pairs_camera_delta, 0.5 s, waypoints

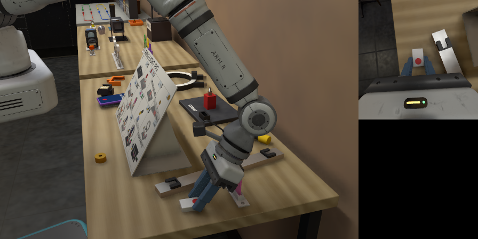R 38 172 749, -51 81 28, -19 -43 88, 29. Base. Camera 1220, -2 -90 -44

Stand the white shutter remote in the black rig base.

position x=+4 y=-20 z=-18 rotation rx=-2.8 ry=+5.5 rz=-12.5 grip=-6
